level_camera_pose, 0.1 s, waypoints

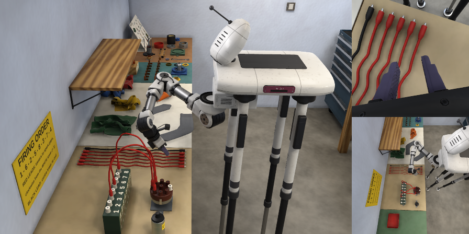R -60 1091 1576, 42 88 23, 50 -1 -86, 36. Base. Camera 1202, 0 49 87, 100 0 0
R485773644542588523550499414036 B500500500

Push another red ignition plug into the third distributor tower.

R501780646566574510517499401036
